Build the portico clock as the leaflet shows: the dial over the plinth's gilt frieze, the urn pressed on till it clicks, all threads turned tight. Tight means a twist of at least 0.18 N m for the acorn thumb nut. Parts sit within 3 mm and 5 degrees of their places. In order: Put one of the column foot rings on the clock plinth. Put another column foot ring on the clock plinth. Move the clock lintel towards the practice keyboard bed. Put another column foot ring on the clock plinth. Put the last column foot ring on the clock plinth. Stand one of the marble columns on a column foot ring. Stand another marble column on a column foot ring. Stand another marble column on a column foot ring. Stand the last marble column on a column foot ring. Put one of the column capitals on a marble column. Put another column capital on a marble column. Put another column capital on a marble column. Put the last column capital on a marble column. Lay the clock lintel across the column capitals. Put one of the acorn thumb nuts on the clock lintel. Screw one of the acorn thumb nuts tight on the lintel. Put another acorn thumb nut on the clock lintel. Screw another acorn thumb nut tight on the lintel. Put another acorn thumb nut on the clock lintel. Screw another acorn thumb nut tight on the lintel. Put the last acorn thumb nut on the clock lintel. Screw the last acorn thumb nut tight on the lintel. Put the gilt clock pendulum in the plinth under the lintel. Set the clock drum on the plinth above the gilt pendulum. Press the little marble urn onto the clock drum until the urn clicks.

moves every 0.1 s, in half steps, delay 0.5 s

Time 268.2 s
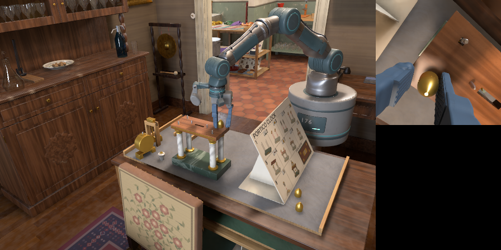C527 R525643524500600500402499522034e603545571

R531442463501468498500
R552452442501452498500
R568464424501438498500
R579476414503430499500
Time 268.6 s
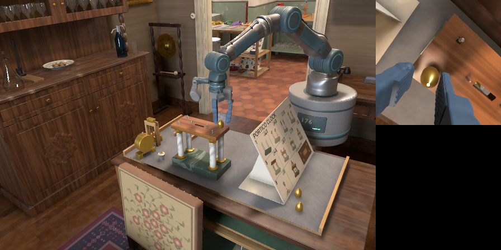C527 R526635524500600500402500521034e604543572

R583486409503426499500
R586494408503426499500
R585500410501426498500
R584510412499428497500
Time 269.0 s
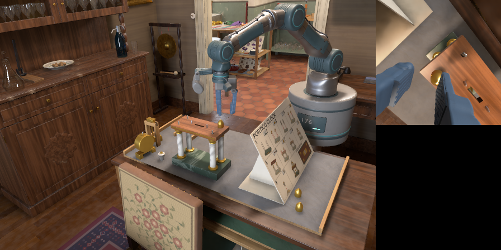C527 R533624515501600501400501495034e609540567

R582524413499428497500
R578542417499430497500
R575558423499432497500
R570570430497434497500
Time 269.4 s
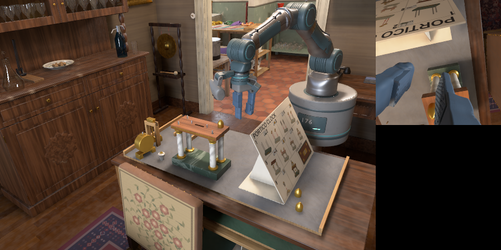C527 R549622496501600504416502445034e617541558

R566580434497434497500
R560588440499434497500
R558592444499432497500
R556594448496430498500
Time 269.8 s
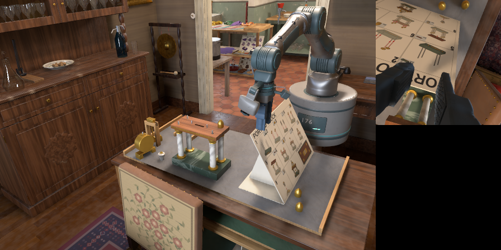C527 R565629478500600504454504411034e623546548

R556596450496430498500
R552594452496434500500
R549594455496440500500
R542582466496452500500
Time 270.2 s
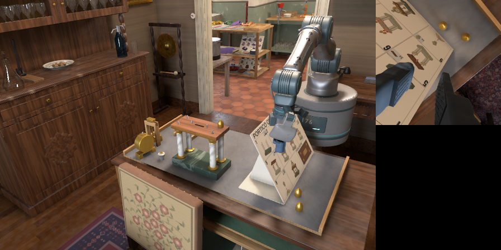C527 R578646464501600504500504400034e627556538

R535566473496462498500
R522544483496476498500
R512526492496488498500
R505510498497496501500
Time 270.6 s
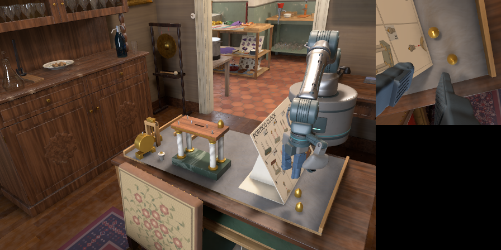C527 R589667453500600503548502412034e631568530

hold
R501498503500500500500
hold
hold
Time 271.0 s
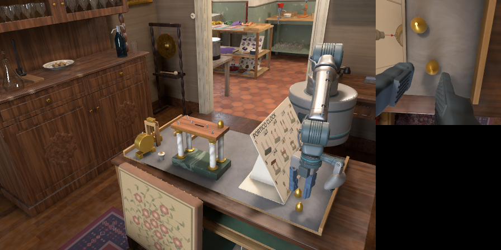C527 R595680448500600501567501426034e633576526

hold
hold
R500496504
R497496507
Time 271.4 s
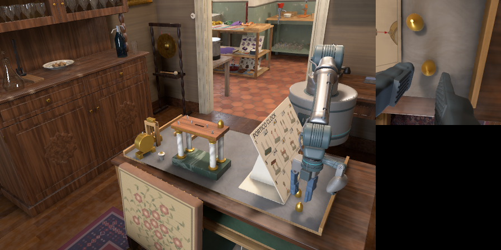C527 R596681447500600500568500427034e633576526

hold
hold
hold
R501502503
R500508504
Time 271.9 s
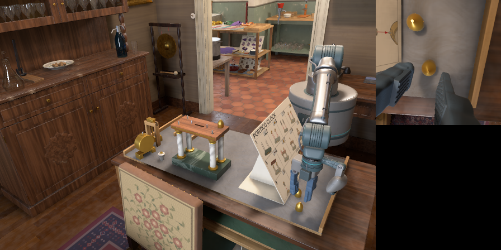C527 R596681447500600500568500427034e633576526

R498518504
R498524504
R498532504
R500534504
R500534504
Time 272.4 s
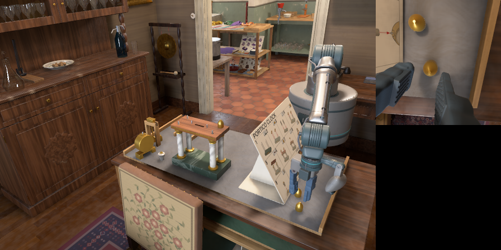C527 R595681448500600500568500427034e632577526

R499528502
R498524504
R500520504
R500512504
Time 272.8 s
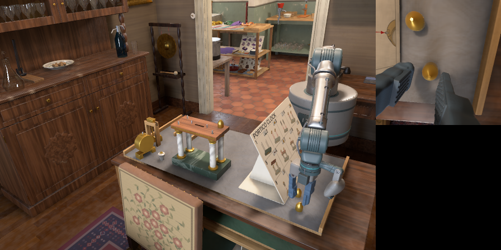C527 R595687448500600501568501427034e632581525

R500508504
R498502506
R498500506
hold
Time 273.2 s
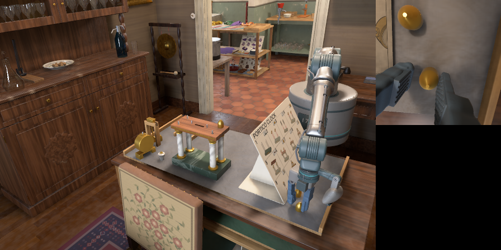C527 R595694448500600501568500427034e631585524

R500498504500500500466
hold
hold
hold
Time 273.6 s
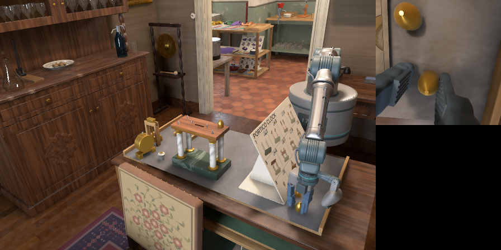C527 R595696448500600500568500427034e631586524

hold
hold
R501492503
R501484503498498499500
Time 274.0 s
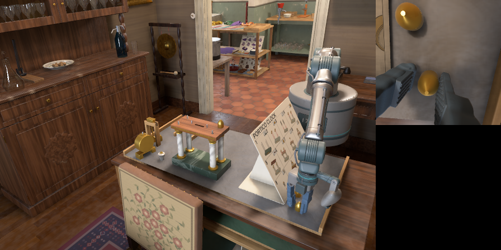C527 R594696448500600501568501427024e631586524

R498468504498494499500
R497450507500486500500
R493426512501470498500
R488412519503456497500
R482400523503440497500
R478396528503426497500
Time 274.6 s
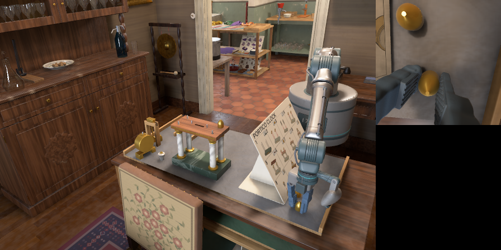C527 R595694448500600500569500427023e631584525

R477392529501418498500
R478394532503416499500
R478394532503416499500
R478394532503416499500
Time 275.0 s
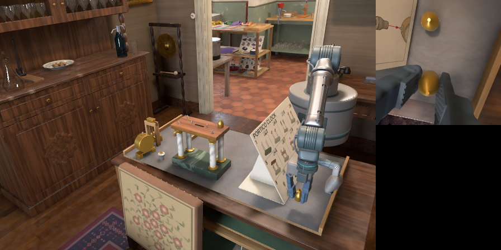C527 R593679450501600501584500446023e631572528

R477394534500416500500
R477396534500416500500
R477398534499418502500
R480402533499422502500
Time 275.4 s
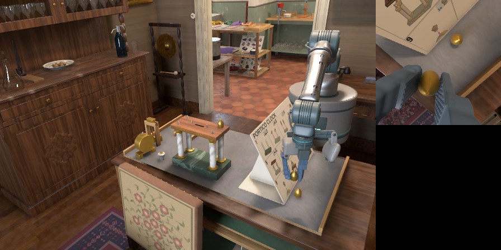C527 R588658456501600503600499501023e630559534

R484414528499432502500
R487430525500446500500
R490452518500464500500
R495468511498480499500
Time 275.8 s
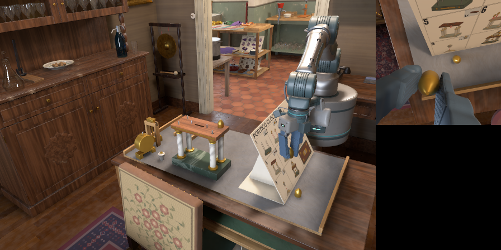C527 R583637462500600502582499558023e630547542

R500484506
R501492503500498500500
R501498503
hold
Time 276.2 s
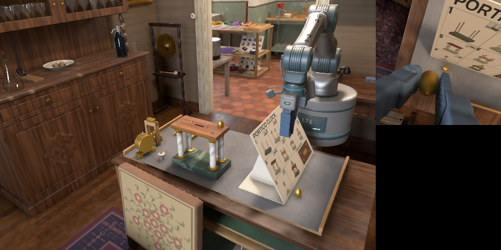C527 R580621467498600501549500587023e631541547

hold
hold
B500497500
B500488500
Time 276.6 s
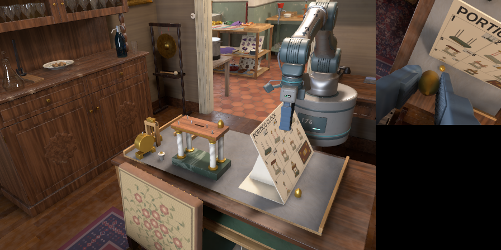C527 R579618468499600501543500590023e631540547

B500476500
B501463501
B501451501
B501442501
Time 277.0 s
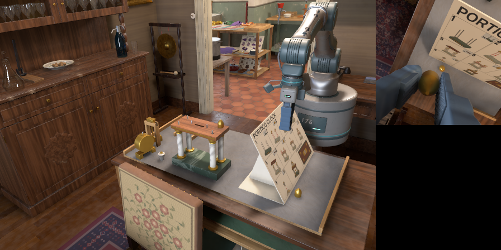C527 R579618468499600501543500590023e631540548

B500437500
B500434500
B501433500
B501435501
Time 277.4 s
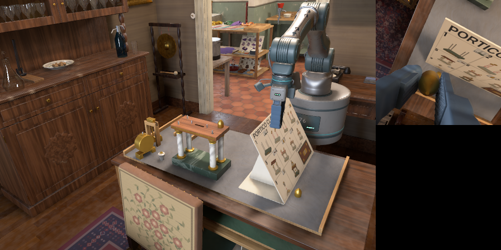C527 R568618476498600501543500590023e619540555

B501441501
B500449500
B500460500
B500472500
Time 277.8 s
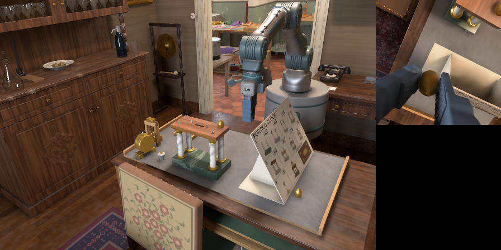C527 R546618491499600501543500590023e598540571

B501485500
hold
hold
hold
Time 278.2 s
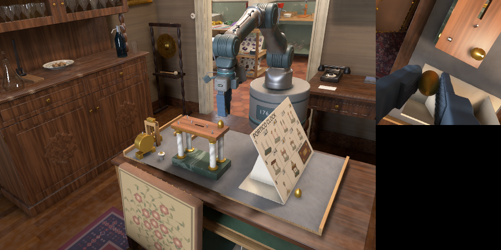C527 R528618504499600500543500590023e580540583

hold
hold
hold
hold
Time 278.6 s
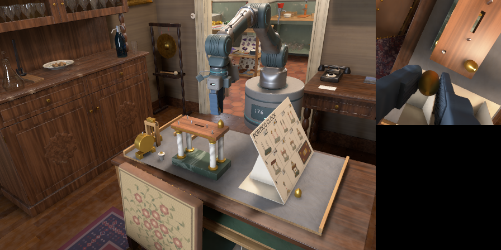C527 R525618505499600501543500590023e577540585

R500502504500494500500
R498508510500484500500
R494518515500470500500
R492528520500460500500
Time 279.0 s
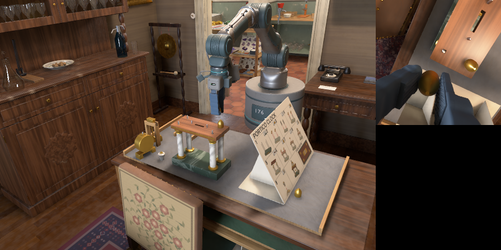C527 R525618505499600501543500590023e577540585

R488540523499450502500
R489546526499442502500
R490542524500446500500
R492536520500456500500
R493526517500470500500
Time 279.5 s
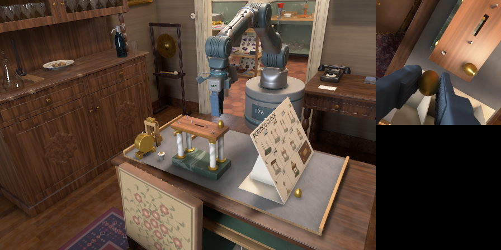C527 R524621507499600500529500596023e576539586

R497516512499480502500
R500504506
hold
R501496503500500500500
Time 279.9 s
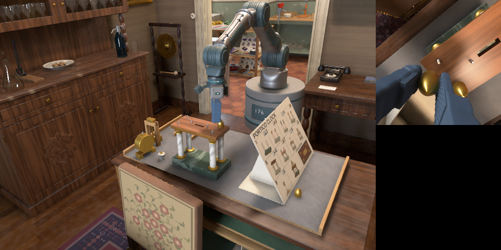C527 R522630511499600500492500600023e574539587

hold
R501498503
R499500502
R497504501
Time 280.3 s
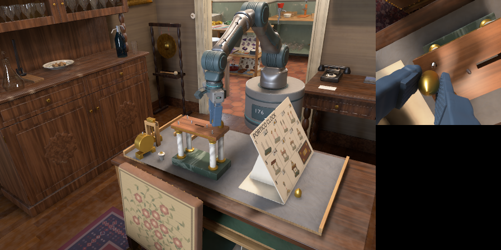C527 R521634513498600499479500598023e574539588

R494510500
R492516499
R491518501
R491518501
R496516500
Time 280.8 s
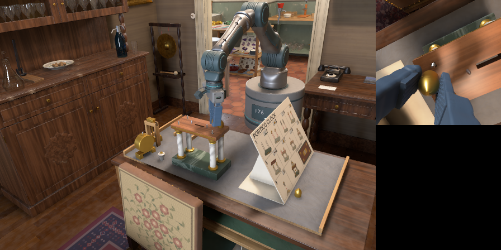C527 R521634513498600499479500598023e574539587

R500516500
R502514501
R501512503
R501506503
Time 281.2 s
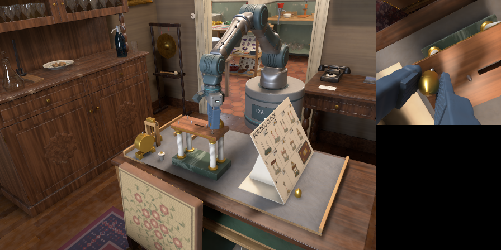C527 R519638512498600499479500598023e572542586

R501502503
R502500501500500500500
hold
hold
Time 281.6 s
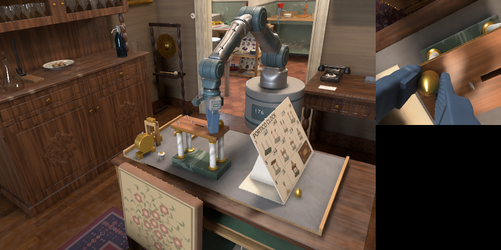C527 R518642512498600499479500598023e571543585

R504500502501522498500
R506500502502548496500
R508500501500580496500
R511500500499602497500
R512500498500614500500
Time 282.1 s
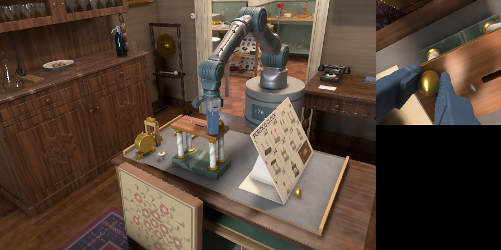C527 R518643512498600499479500598023e571544585

R510500496500616500500
R509500495500616500500
R508500492498616499500
R506500492498614499500
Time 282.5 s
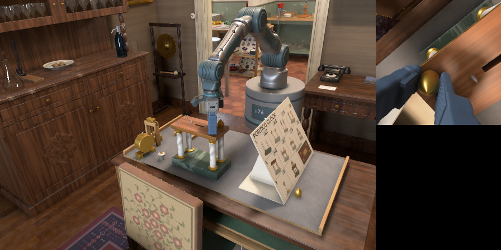C527 R519643512500600500519500598023e571544585

R503500493498614499500
R501500492500614500500
R499500493500616500500
R499500493498616499500
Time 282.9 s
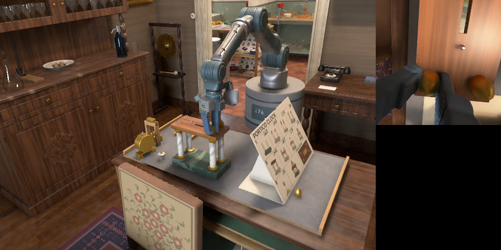C527 R521643511500600501585500553023e572544584

R496500494498616499500
R495500496500614500500
R493500497500614500500
R491500501500616500500
